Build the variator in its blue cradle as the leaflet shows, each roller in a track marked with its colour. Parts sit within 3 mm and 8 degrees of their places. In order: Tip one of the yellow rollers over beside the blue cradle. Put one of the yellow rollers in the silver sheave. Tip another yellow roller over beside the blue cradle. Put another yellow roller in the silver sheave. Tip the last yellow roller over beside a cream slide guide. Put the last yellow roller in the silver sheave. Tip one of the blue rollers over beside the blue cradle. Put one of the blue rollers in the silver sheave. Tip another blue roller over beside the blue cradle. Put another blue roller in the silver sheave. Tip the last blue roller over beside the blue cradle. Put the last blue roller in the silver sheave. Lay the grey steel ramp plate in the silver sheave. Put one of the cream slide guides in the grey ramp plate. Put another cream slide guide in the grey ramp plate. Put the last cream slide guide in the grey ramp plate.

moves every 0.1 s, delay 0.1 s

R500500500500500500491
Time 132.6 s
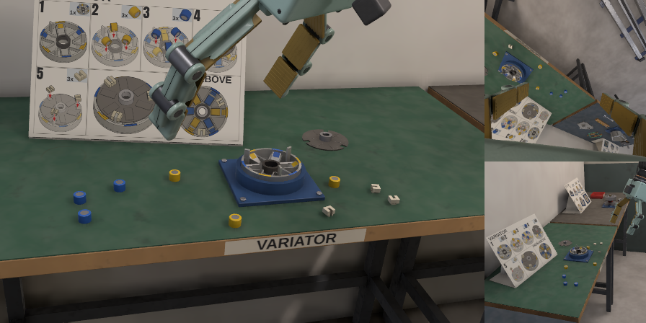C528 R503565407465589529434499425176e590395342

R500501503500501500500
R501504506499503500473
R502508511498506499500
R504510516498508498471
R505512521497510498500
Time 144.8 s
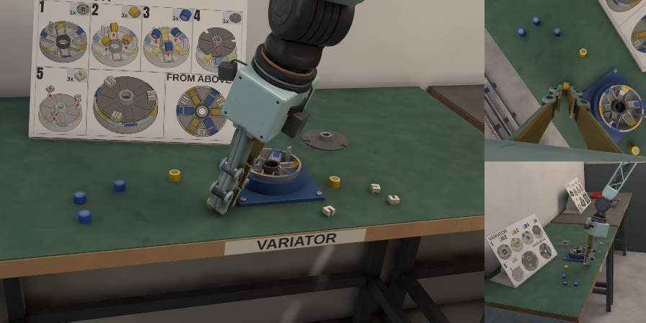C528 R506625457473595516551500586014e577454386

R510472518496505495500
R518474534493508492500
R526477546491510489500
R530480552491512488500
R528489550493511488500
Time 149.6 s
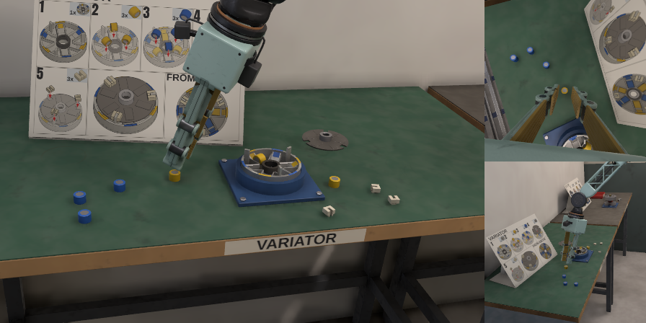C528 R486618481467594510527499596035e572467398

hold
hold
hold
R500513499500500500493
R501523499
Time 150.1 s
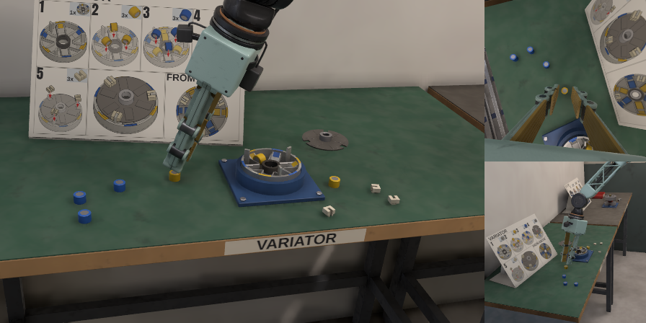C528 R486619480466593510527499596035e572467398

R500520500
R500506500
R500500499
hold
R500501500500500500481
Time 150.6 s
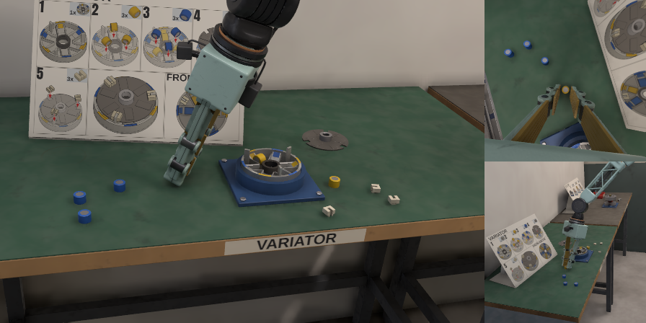C528 R486625480466593510527500596028e570470400

hold
hold
hold
hold
hold
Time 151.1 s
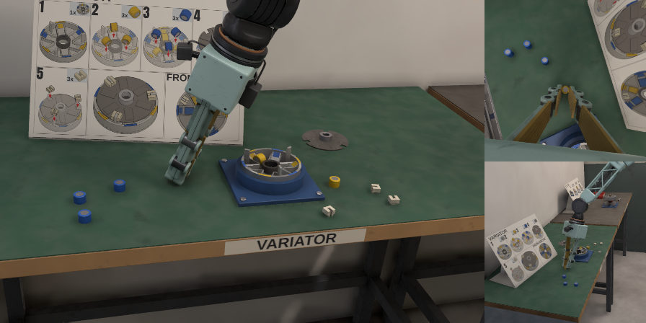C528 R486626480466593510527500596019e570470400

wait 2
R499496499500499497500
R499492499501497494500
R500490498503495488500
R502491496504494483500
R504493493504493477500
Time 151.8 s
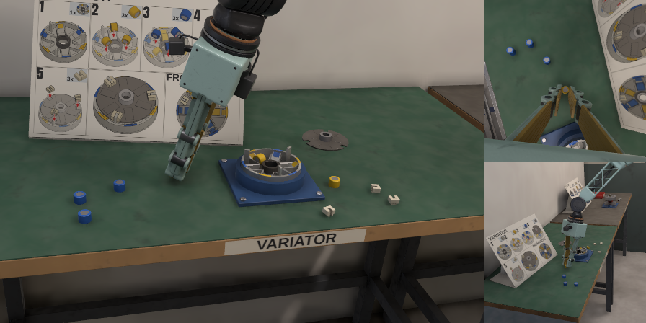C528 R486623480473596510522496597019e568470398

R507496492504491471500
R509498491504489467500
R511500489504488464500
R512501487503488462500
R511504487501489462500
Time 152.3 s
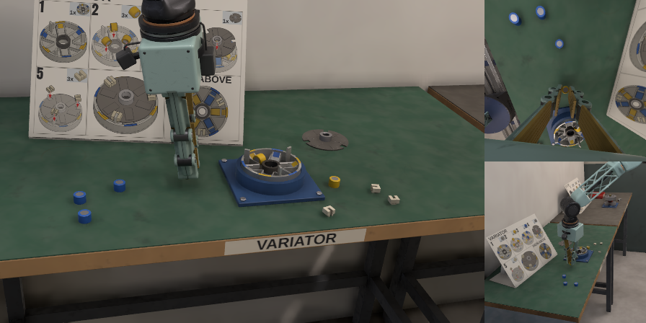C528 R490620475518597513499487599019e550481393

R511506488499490463500
R509508490499492468500
R507508493499495474500
R504508495499497482500
R502508498499498490510
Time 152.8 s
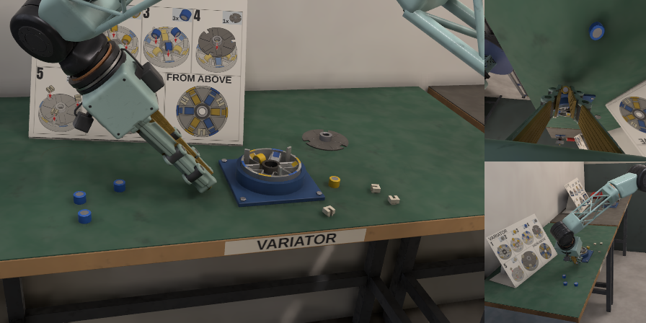C528 R495623469564574518477497597019e527510391

R501504499500499495500
hold
hold
R500498500499499501500
R500492500496495502500
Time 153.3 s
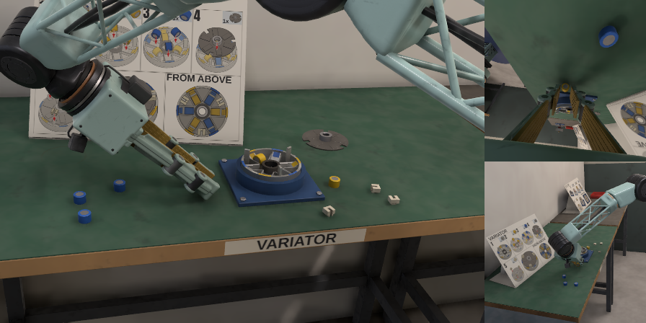C528 R495625469571568518475500597029e523518391

R501485500493490504500
R501485500488484507500
R501489501485479510500
R502493501484474511500
R501494500484471512500
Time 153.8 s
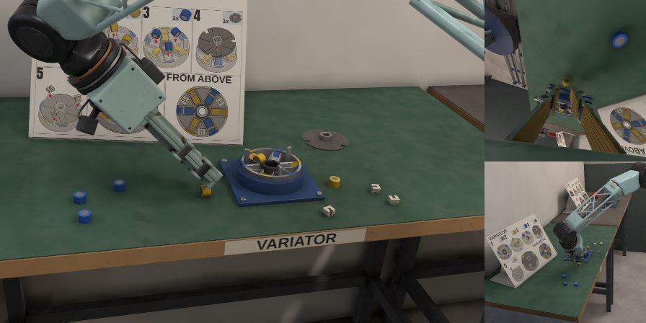C528 R496620469560577522453512587029e530501388

R501495501485469512500
R502496501487468512500
R501497501490468512500
R501498501492467512500
R502498501494466511500
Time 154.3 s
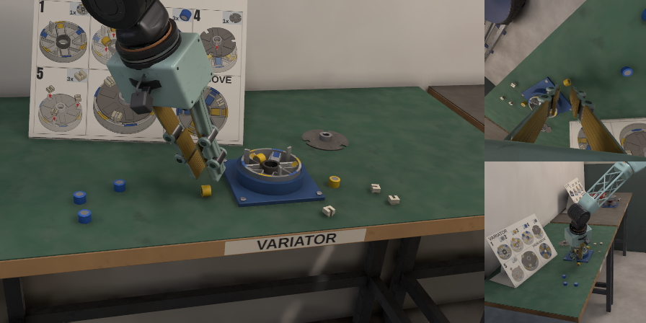C528 R496618469530591528411517542029e547475383

R502498501496467510500
R502499501498471509500
R502500501499476508500
R502501501500483506500
R501501501500490504500
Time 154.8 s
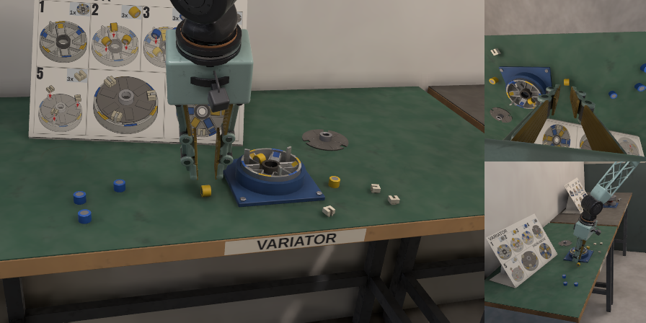C528 R497618470499595532401504486029e563460381

R501501500500495502500
R501501500500497501500
hold
hold
hold
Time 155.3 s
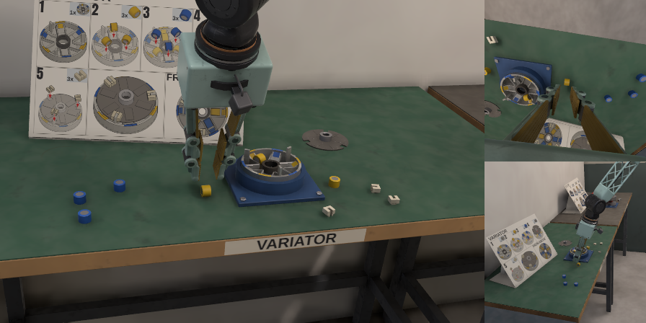C528 R498618470492594532403500475029e566458382

R499502499
R499504497500500500494
R499509498
R500513499
R500512500
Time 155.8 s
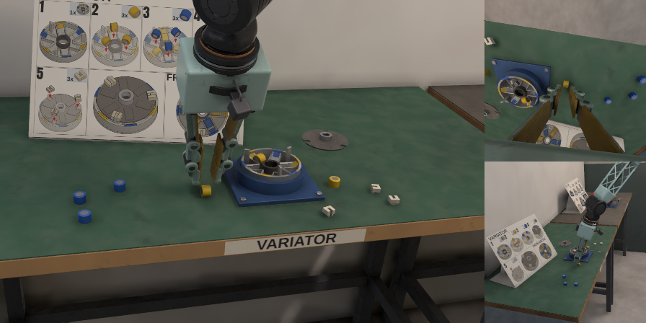C528 R497621469492594532403500475023e565459382

R500505500
hold
R500500500
R500500500500500500485
hold
hold
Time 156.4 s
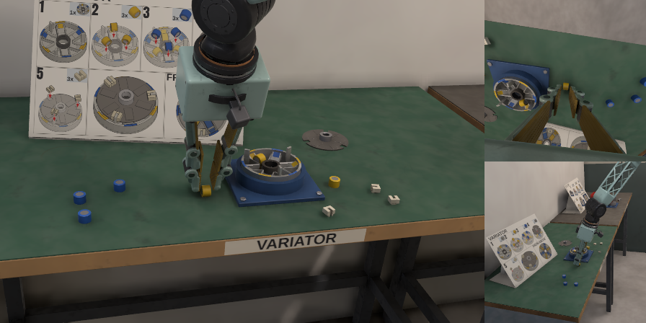C528 R497623469492594532403500475019e564460383

hold
hold
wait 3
R500491500499502500500
R503482501497504501500
R515475507493509501500
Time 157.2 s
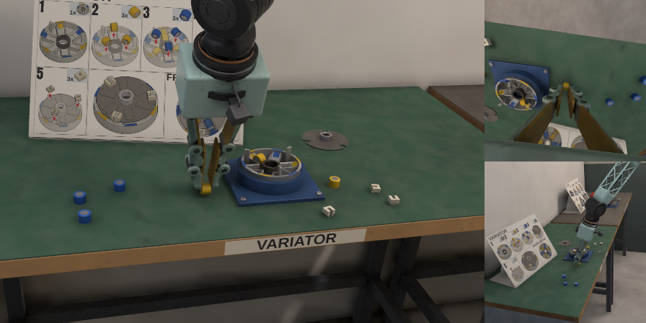C528 R497620469492595531403500477014e565460383

R529477514488515501500
R542481519484521501500
R548486521483524501500
R544493520484522499500
R535498516487517498500
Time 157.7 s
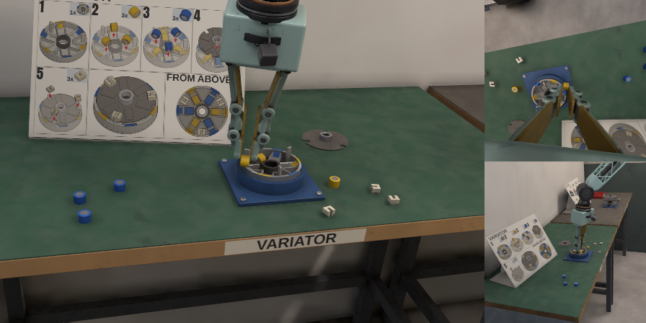C528 R516610477496599511401495511014e577457390

R522504510492512497500
R512508505496507498500
R504508502499503498500
R501505501500501499500
hold
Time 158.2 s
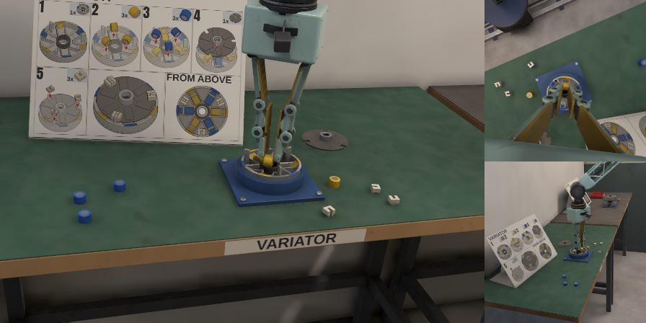C528 R525612481500600500404500527014e581463399

R500501500
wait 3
R501501500
R501502500
R500503500
R500505500
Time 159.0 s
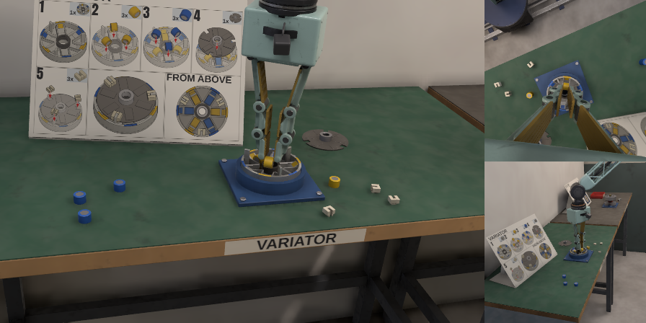C528 R525613481500600500404500527014e580463400

R500506500
R500506500
R500505500
R500505500
R500505500
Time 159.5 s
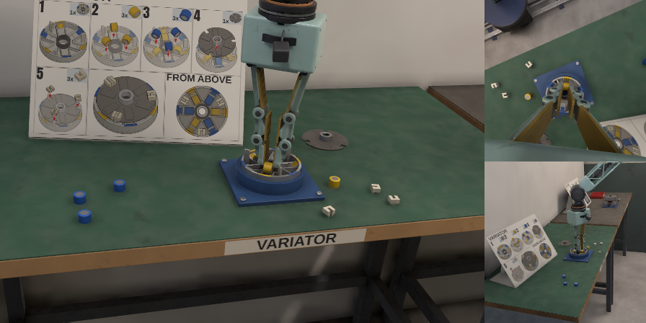C528 R525616481500600500404500527014e580465401

R500504500
R500503500500500500510
R500501500500500500505
hold
hold
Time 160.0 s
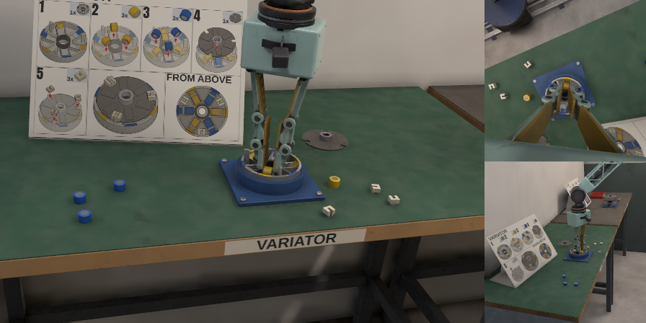C528 R525618481500600500404500527021e579465401

hold
hold
R500490500500501500500
R502481500501503501500
R509480500503513503503
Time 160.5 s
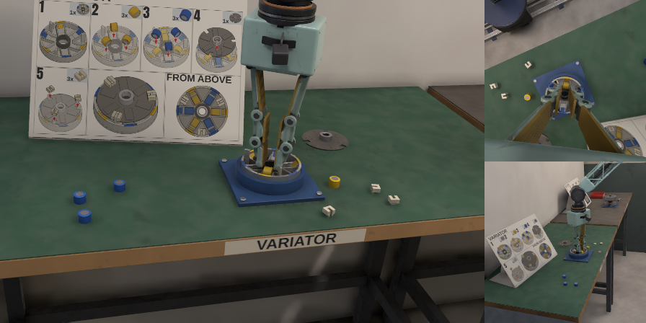C528 R525614481499600501404499529019e581463400

R516487500504523505505
R520494501505530507500
R523498501505533509500
R523502501504534510500
R523503500502534510505
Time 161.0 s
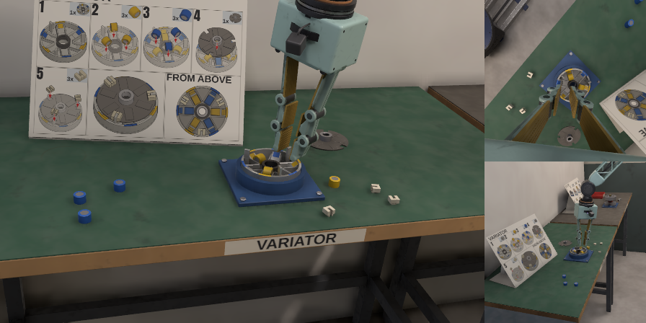C528 R535611481490599511430485570024e589454394

R524504501500535511500
R524504502498534512500
R524504502495533512500
R523506502493533511505
R523506502492533511500
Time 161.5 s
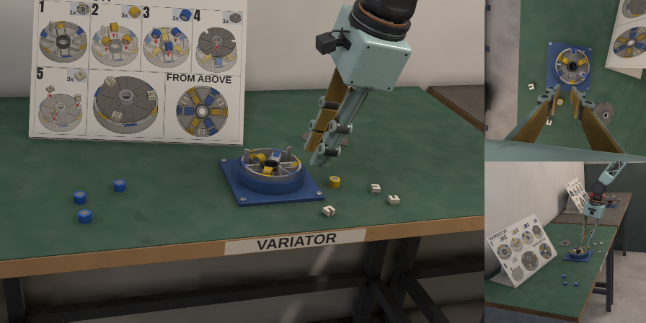C528 R547613482479596518491479597032e601448392

R522506502491532511500
R519507502491528510500
R514508502492522508500
R509507501495515506500
R505506500497509503500
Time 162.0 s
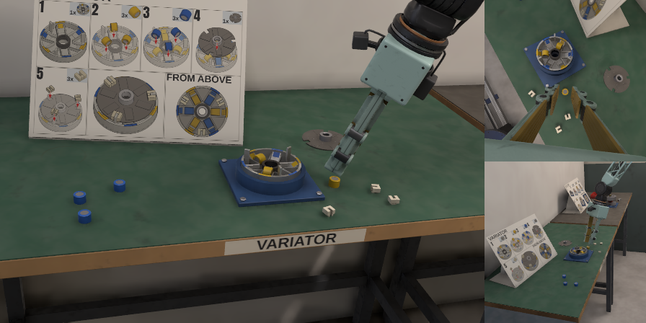C528 R558617483470594518546498589034e610448397

R502505500498505502500
R501504500499503501500
hold
hold
hold
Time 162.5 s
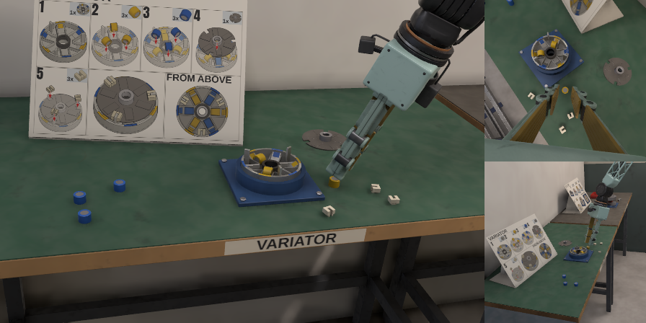C528 R558619483469593518550500586034e611448398

R499513500500500500494
R498523501
R499520501
R500506500
hold
hold
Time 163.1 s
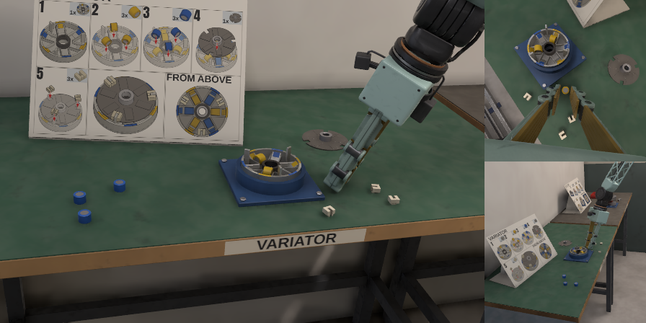C528 R558625483469593518551500586028e609452402

R500500499500500500481
hold
hold
hold
hold
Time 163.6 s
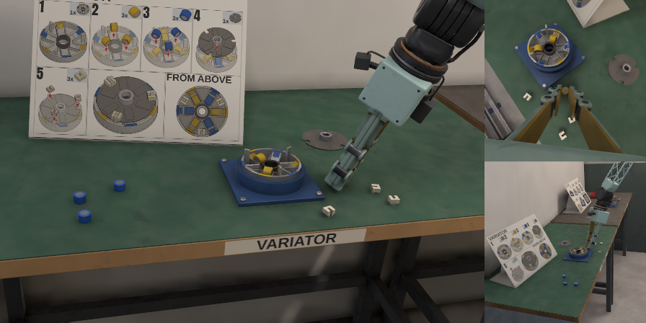C528 R558625483469593518551500586019e609452402

hold
R500498500500500498500
R499496500500499496500
R499493500500498493500
R498492500500497491500
R498493498499496488500
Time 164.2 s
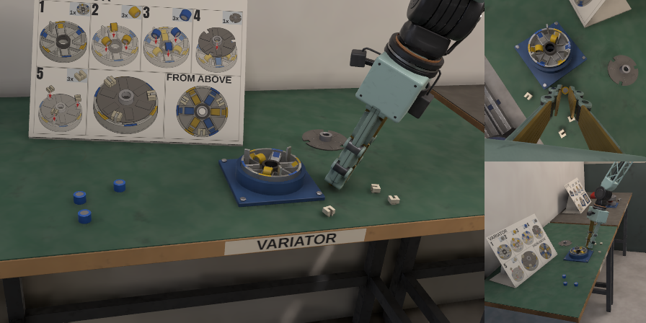C528 R557624483473595517549498587019e607451400

R499495498499496486500
R500496497499495484500
R500496496498493481500
R500498495497492477500
R500499494496491473500
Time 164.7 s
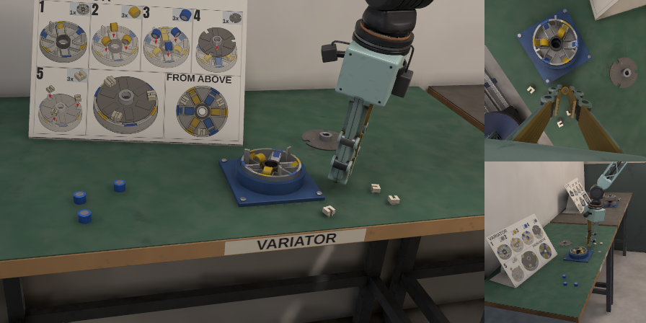C528 R557621481496599513538490592019e598452397

R500500493495490469500
R501502492493489466500
R501504492491489465500
R501506492490490466500
R500507492491491470500
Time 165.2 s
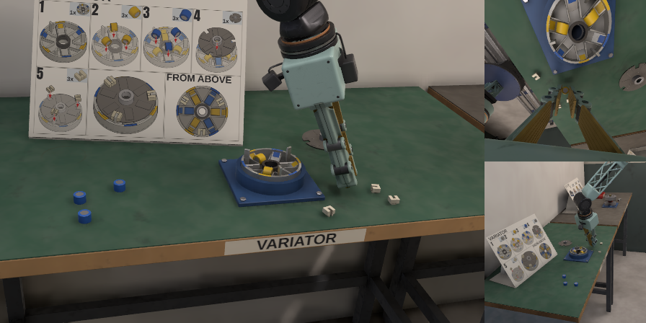C528 R558621477544590504514489598019e574469402

R500508494493493476500
R500508496495496484500
R500508498497498491510
R500505499498499496500
hold
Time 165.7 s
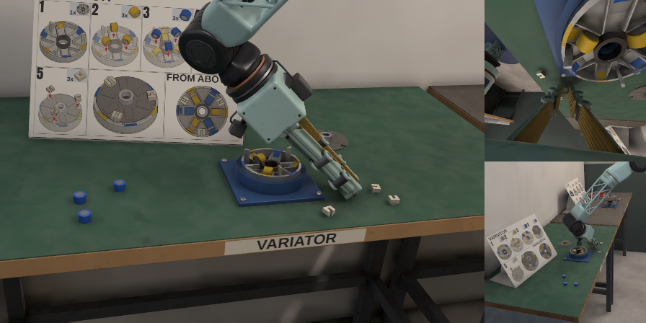C528 R558625475573569499501500600019e555491407

hold
hold
hold
R500497500
R501488500499498501500
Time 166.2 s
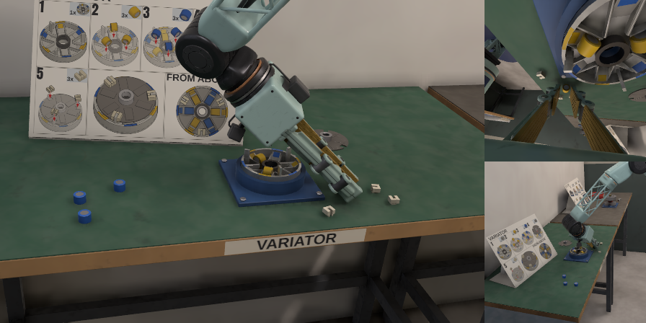C528 R558625475573568499501500600029e555491407

R501479500496494503500
R501476498492487508500
R501481497488480513500
R502489496486475515500
R501498497486472516500
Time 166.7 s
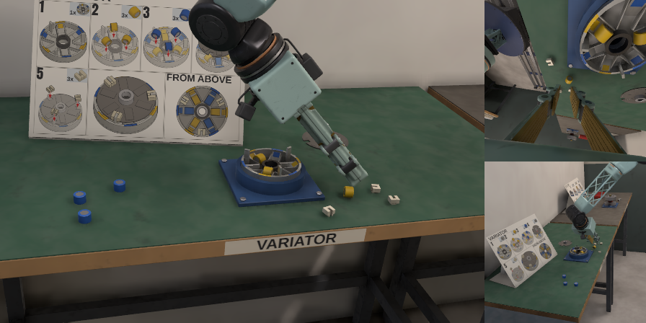C528 R558616474565576504481511598029e562477401

R501502496487470515500
R502502496489468515500
R502503496492467515500
R502503496494466514500
R501503495496466513500
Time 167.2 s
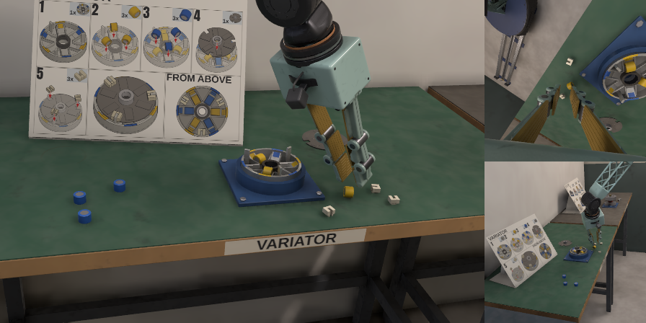C528 R559617472538591516428518567029e578457391

R503504496497467512503
R503503497499469510500
R502504498501474509500
R501503498501482507500
R502502499501489504500
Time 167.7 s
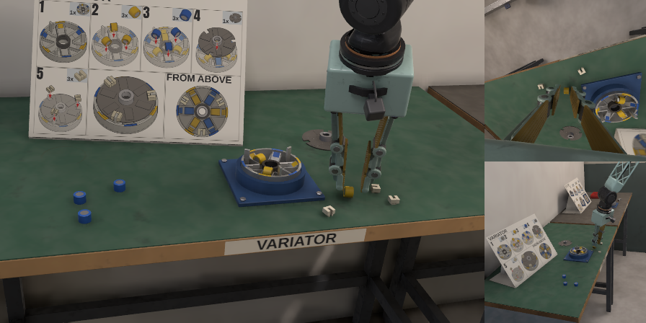C528 R560619470508596528401504513029e593446385

R500502499500494502500
R500501499500497501500
hold
hold
hold
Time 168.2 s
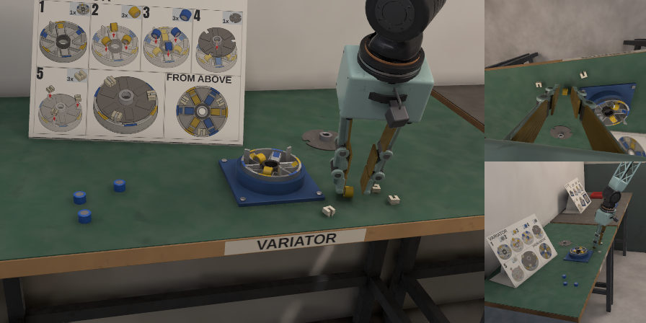C528 R560620470501596529400500501032e596444385

hold
R500509502500500500491
R500516503
R499514502
R500505500
